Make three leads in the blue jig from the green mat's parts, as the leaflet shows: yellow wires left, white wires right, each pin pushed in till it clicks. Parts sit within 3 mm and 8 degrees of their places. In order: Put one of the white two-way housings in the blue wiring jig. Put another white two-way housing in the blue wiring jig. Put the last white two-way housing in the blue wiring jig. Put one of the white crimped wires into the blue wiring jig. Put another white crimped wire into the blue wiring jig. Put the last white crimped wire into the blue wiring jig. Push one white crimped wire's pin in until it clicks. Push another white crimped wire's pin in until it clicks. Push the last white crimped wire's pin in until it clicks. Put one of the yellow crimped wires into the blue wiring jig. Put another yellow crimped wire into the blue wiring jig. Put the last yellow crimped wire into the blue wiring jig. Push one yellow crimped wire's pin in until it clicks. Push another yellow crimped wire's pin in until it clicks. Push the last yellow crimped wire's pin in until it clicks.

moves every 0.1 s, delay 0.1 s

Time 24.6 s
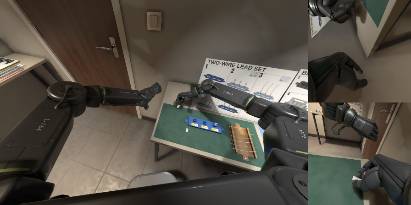C550 R542629353469587463421497561002t513528604i513549605m505537561r492534554l482533549e607573292 L502620381476547585404504471008t513476604i513447605m505463562r492466555l482467550e433562305

R505490505
hold
hold
hold
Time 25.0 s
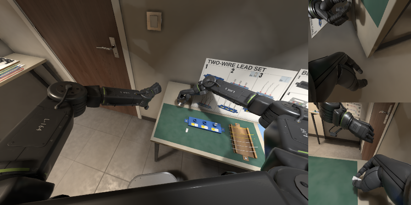C550 R543627354469587463421498561002t513528604i513549605m505537561r492534554l482533549e607572292 L502620381476547585404504471008t513476604i513447605m505463562r492466555l482467550e433562305

R499499499
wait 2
R499495499e498495503 L499496499e501497500
R499489499e498488502 L499489499e501491500
R499481499e498480502 L499481499e501483500
R499473499e499474502 L499473499e501475500
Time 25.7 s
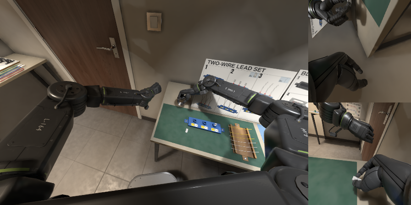C550 R543627354469587463421498561002t513528604i513549605m505537561r492534554l482533549e607571292 L502620381476547585404504471008t513476604i513447605m505463562r492466555l482467550e433562305

R499466499e500470501 L499466498e500469501
R499465499e500470501 L499465499e500469501
R499467498e499472501 L499467499e500470500
R499469498e498472501 L500470499e501472500
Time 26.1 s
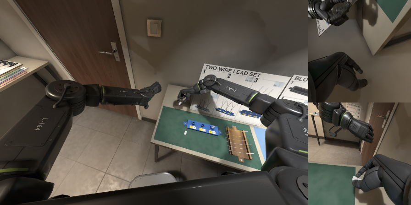C550 R543625354469588463421498561002t513528604i513549605m505537561r492534554l482533549e607570293 L502618381476547585404504471008t513476604i513447605m505463562r492466555l482467550e432561305

R499469499e498471501 L500469499e501471500
R499469499e498471502 L500469498e501471500
R499470499e498472502 L499470498e501471500
R499471498e498472502 L499471498e501472500
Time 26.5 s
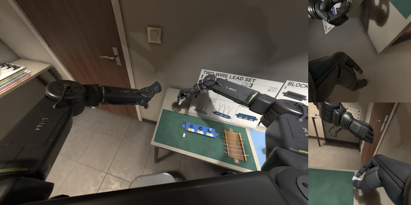C550 R543625354469587463421498561002t513528604i513549605m505537561r492534554l482533549e607570292 L502618381476547585404504471008t513476604i513447605m505463562r492466555l482467550e432561305

R499470499e498472502 L499471499e501472500
R499472499e498473502 L499472499e502473500
R499472499e498473502 L499472499e501474500
R499475498e498475502 L499475499e502476500
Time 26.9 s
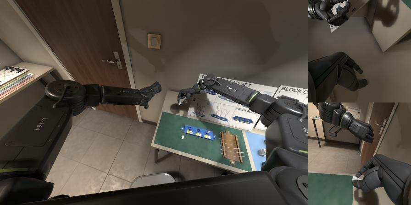C550 R543625354469587463421498561002t513528604i513549605m505537561r492534554l482533549e607571292 L502618381476547585404504471008t513476604i513447605m505463562r492466555l482467550e432562305

R499480498e497478502 L499480499e503480500
hold
R499494499
hold
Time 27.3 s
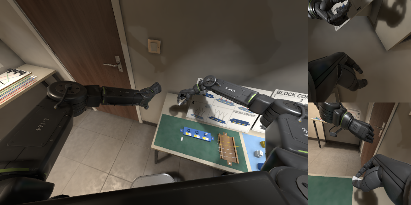C550 R543627354469587463421498561002t513528604i513549605m505537561r492534554l482533549e607571293 L502620381476547585404504471008t513476604i513447605m505463562r492466555l482467550e433562305

hold
hold
hold
R501499493506498501500 L499498498
R504502487513497501500
